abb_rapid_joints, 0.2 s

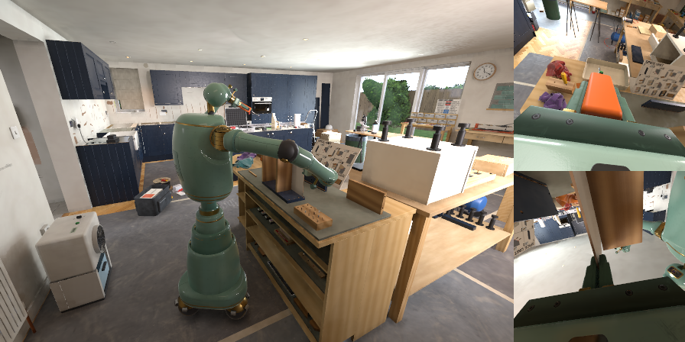R joints 94 58 -125 70 -128 -100 86, 490 -281 1077, 3 100 5, -100 3 0, 3. L joints 55 79 2 108 109 -102 47, 467 490 1358, 87 0 -49, -2 -100 -2, 42. Torso joints 365. Base. Camera -244 -1216 1431, 41 85 -32, 90 -43 -1
T_ROB_R: MoveAbsJ [93.9,58.3,-124.9,70.2,-128.0,-100.3,85.6], vmax, fine, tool0;
T_ROB_R: g_MoveTo 2.6;
T_ROB_L: MoveAbsJ [55.0,79.4,2.3,107.9,109.0,-101.8,47.1], vmax, fine, tool0;
T_ROB_L: g_MoveTo 41.8;
Set_torso [364.8];
Set_base [0.0,0.0,0.0];

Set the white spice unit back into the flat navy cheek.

T_ROB_R: MoveAbsJ [93.6,58.0,-124.6,70.0,-127.6,-100.4,85.3], vmax, fine, tool0;
T_ROB_R: g_MoveTo 0.2;
T_ROB_L: MoveAbsJ [55.0,79.4,2.3,108.0,108.9,-101.8,47.2], vmax, fine, tool0;
T_ROB_L: g_MoveTo 31.8;
